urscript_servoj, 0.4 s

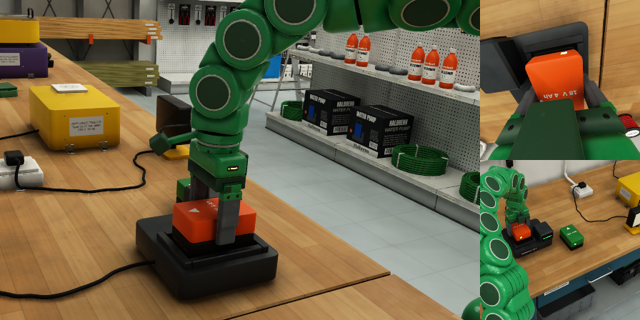R joints -30 9 -26 18 48 25 134, 364 543 90, 0 1 -100, -100 0 0, 78. Camera -316 923 458, 81 -50 -32, -50 -86 8
servoj([-0.5198, 0.1521, -0.4581, 0.3157, 0.8318, 0.4347, 2.3423])
rq_move(43)

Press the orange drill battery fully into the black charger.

servoj([-0.5304, 0.1557, -0.4606, 0.3230, 0.8395, 0.4250, 2.3331])
rq_move(81)
